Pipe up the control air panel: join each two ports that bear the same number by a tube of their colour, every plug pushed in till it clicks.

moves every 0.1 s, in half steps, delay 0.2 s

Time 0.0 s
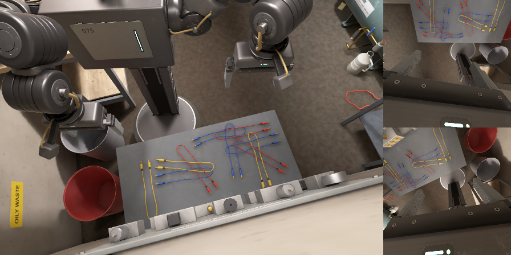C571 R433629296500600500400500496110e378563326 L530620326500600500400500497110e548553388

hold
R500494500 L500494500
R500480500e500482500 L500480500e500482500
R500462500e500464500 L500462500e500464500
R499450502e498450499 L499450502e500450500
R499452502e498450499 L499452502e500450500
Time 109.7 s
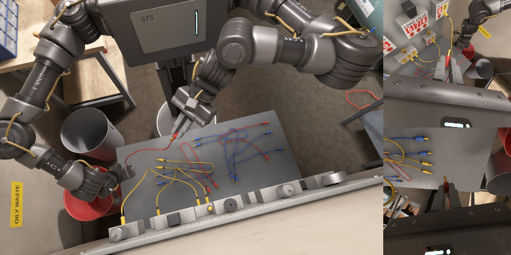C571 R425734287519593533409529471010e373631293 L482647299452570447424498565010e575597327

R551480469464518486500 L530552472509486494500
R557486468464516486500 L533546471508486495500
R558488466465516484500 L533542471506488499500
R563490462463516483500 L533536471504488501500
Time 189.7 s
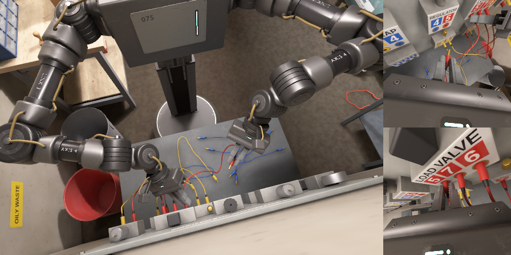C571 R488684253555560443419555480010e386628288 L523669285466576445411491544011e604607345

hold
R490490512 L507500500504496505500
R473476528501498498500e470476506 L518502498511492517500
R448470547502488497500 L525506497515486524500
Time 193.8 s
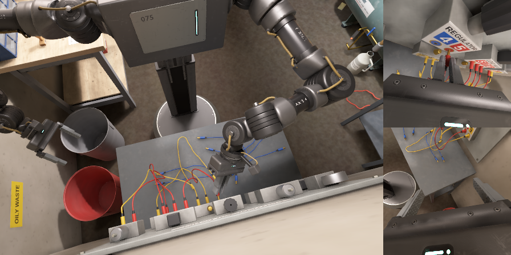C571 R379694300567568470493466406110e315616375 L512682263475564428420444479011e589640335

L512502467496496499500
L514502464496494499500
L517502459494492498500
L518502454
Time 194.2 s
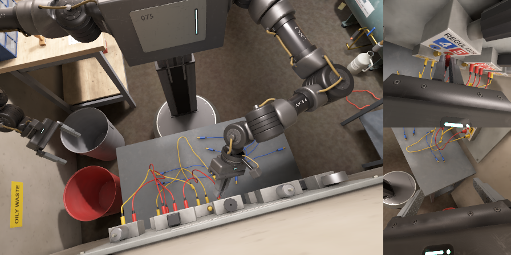C571 R379694301567567470493465406110e315616375 L512682261475564428420444478011e589640334

L517502459
L518502457
hold
hold
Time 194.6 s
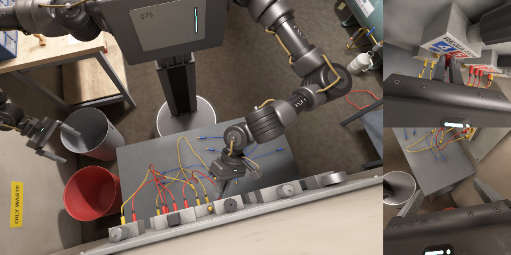C571 R379694302568567470493465407110e315616375 L512682260475564428420444478011e588641334

hold
L517502463
L511502476496494499500e501494498
L505500489497496501500
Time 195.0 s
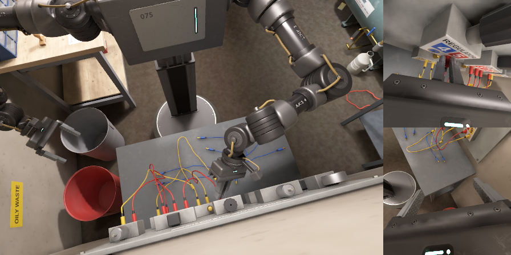C571 R379694302568567470493465407110e315616375 L513682259475564428420444479011e588641334

L501500498500498500500
L498500506500500500500
L498500506
hold
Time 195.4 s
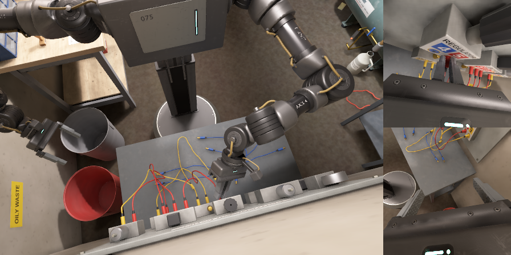C571 R379694300567568470493465406110e315616375 L513682259475564428420444478011e589640334

L498498506
hold
hold
L497498508502502501510
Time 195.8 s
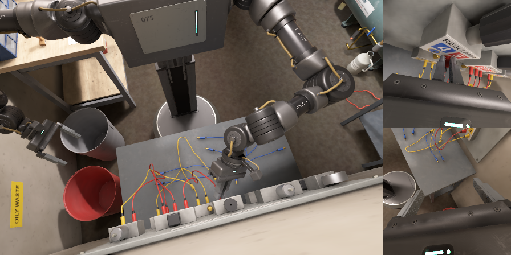C571 R379694300567568470493466406110e315616375 L513682259475564427420444478011e589640334

L497498508502502501508
hold
L498498506500500500500
L506490513
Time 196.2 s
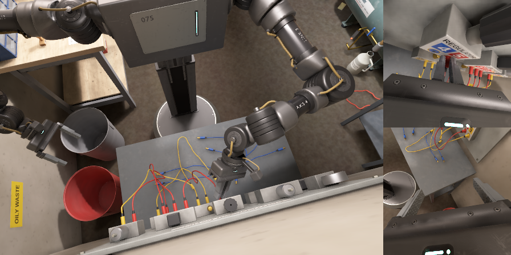C571 R379694300567568470493466406110e315616375 L512682259474564428420444478016e589640334

L514478533501502498500
L531482556501516496500
L549508575500536488500
L563540584499552483506
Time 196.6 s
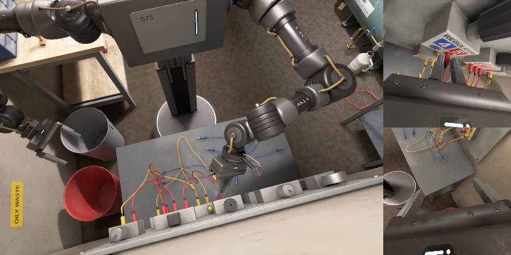C571 R379694301567568470493466406110e315616375 L513681262474564428420444479019e590639335

L572558587497560479500
L571562585496558476500e581514603
L572562587493552474500
L569556588491544473500
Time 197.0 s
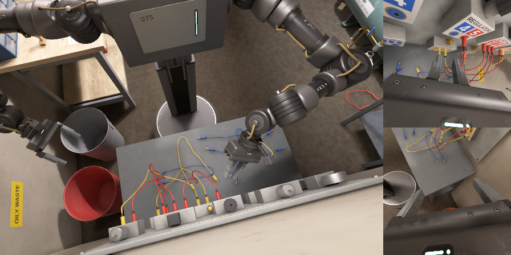C571 R379694301568567470493466406110e315616375 L522683275464567435413451499024e606641350

L573554590489536469500
L575550590487532468500
L575548590486528470500
L577548591484528470500
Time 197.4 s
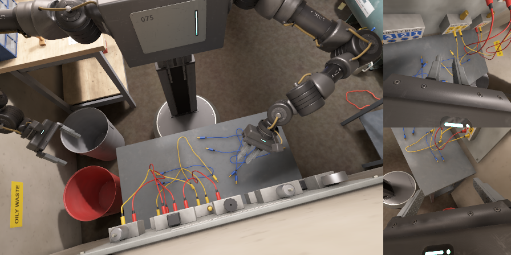C571 R379694300567568470493466406110e315616375 L538696294456572446410470533025e618643369

L575546590479530470500
L575546587476532470500
L571544585475534469500
L562540574474532474500
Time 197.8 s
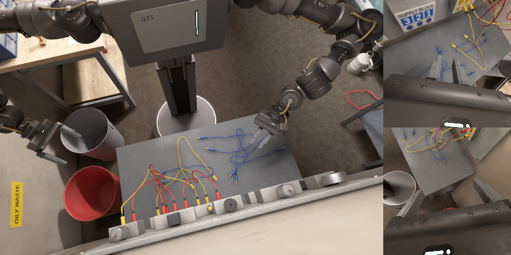C571 R379694300567568470493466406110e315616375 L550704308460574446414490549025e626642390

L551534562478528479500
L536524540484520485500
hold
L504504505
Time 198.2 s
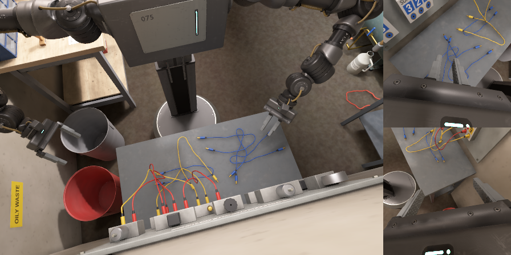C571 R379694301567568470493465406110e315616375 L565713325461571441428516567025e629639410

hold
L500500500
L504502498502496501500
L519508479506478499500
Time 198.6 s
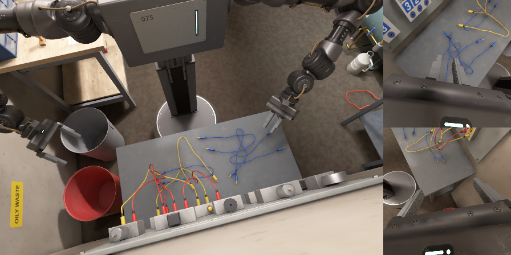C571 R379694300567568470493466406110e315616375 L567714327461570441431521570025e629638413

L535522461513458499500
L546552458514440504500e493532460
L551582469511434512510
L551604483507430519500
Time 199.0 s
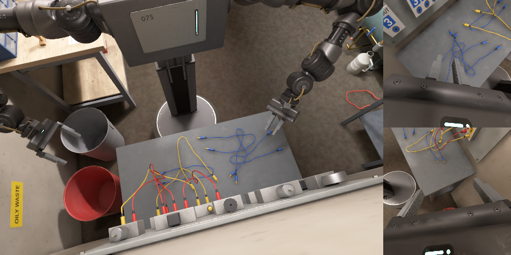C571 R379694301567568470493465406110e315616375 L570716324469573439423519561025e629640411

L550612492503430521500
L546610499500428522500
L543600499500428519500
L534584498499428516500
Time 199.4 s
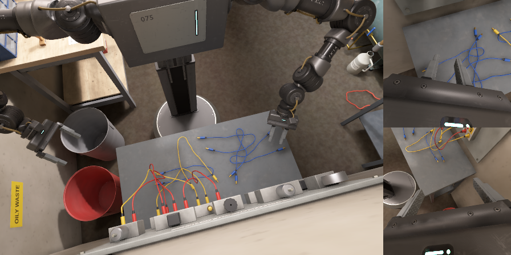C571 R379694300567568470493466406110e315616375 L579733319490575434403506522035e626650406

L527568499500426512500
L521550501502426508500e464564472
L515534503506426506500
L508516503509430504500
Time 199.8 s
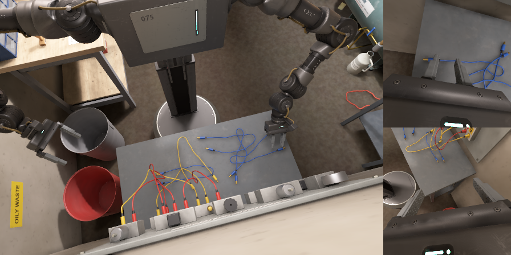C571 R379694300567568470493466406110e315616375 L586750318513575435403495476035e620664403

L501502503511432505500
L499492502509440504500
L499490502509450504500
L498490503509454504500
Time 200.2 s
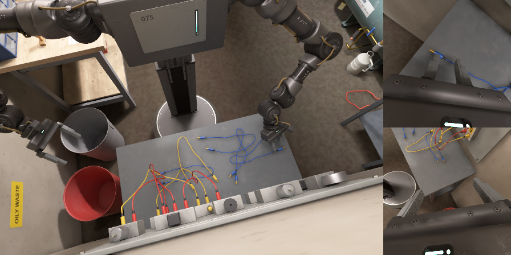C571 R379694301567568470493466406110e315616375 L588755319535578448421494439035e613675398

L504494505511452505500
L507500504510446507500
L508504503510452507500
L504504501
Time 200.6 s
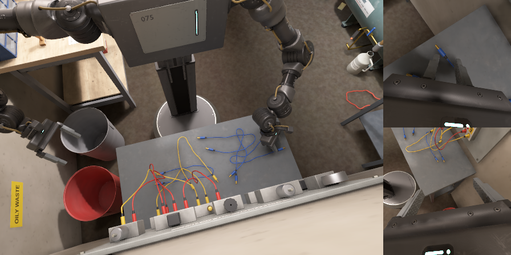C571 R379694300567568470493466406110e315616375 L588753319547582467446497416035e595694402

hold
hold
hold
R529504502508498498500 L510518495
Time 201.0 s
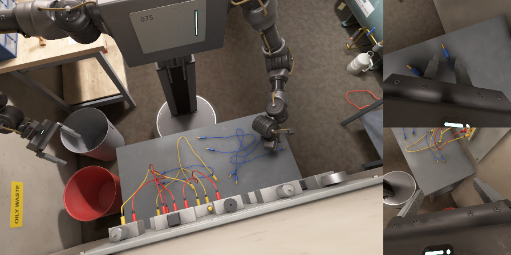C571 R379695300567568470493466406110e315616375 L589754320550585484469500405035e583702401

R560512503516494498500 L520536491500498500500
R594520506525492497500 L528546490
R608526506527490499460 L528542490
R618526510525492497460 L520530494
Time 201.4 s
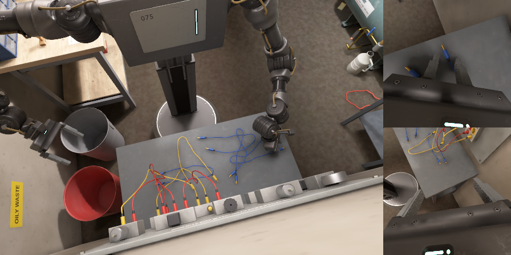C571 R384695301569568474494470405110e315617371 L591756319551585484470500405035e585700399

R618526512520492499460 L510516499500500500466
R618528517516496498464 L502506501
R615530517511498498500 L499496502
R615532517508500498500e545536405 L498474503499502502500
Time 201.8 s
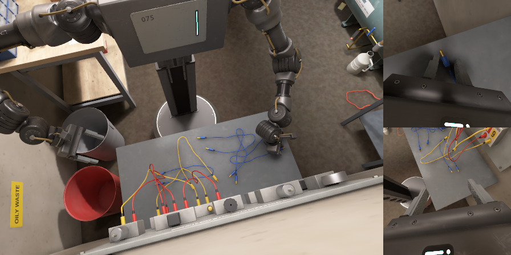C571 R405700302571570489499486401081e319623352 L595763318551585485470500405035e589697397

R618532517506500499500e554542406 L498450506496508502500e493510526
R619530515e560546408 L502434501486524503500e523490546
R617532519499502497500e567556415 L503432492478544505500e568454554
R614530519499504497500e573558421 L493432486473556504500e603420550
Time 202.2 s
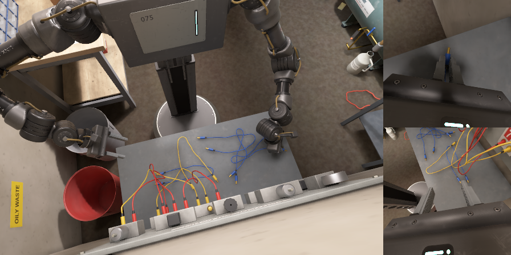C571 R427706305571570494500492400060e327630334 L594759318550585483469499405010e588699399

R615530522501504496500e580562425 L479430481473560501500e613398540
R617528519499506494500e587566432 L460430481473558497500
R615530517500506493500 L444424480473556494500
R615528517500508493500 L428420482472554489500
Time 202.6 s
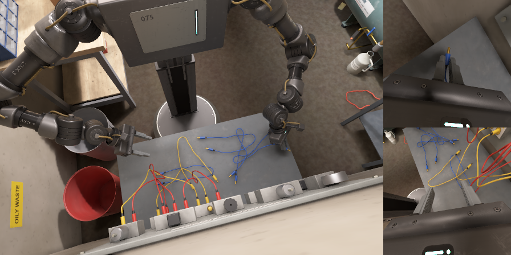C571 R450712308572569494498492400060e341641318 L593745316538581455440485421010e604686408

R616524520501508491500 L418414480469554485500
R616522520501510491500 L410422480470550480500
R617522521502512489500e604574479 L402428475471546479500
R618522520503514488500 L394442472474538474500
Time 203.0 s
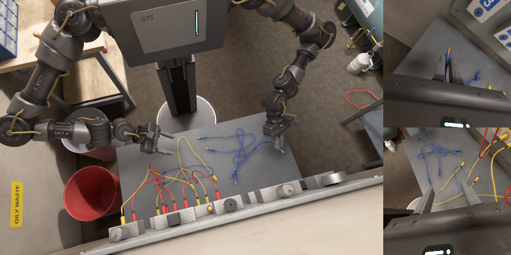C571 R472718311575565490493493400060e359655308 L580731313522569431416478451010e613676412

R618520520503514488500 L391452470475532472500
R617520519503514485500 L394462472476528470500
R616522520503514485500e601580528 L402462475478524471500
R611526520502514487500e597574534 L427458481484518477500
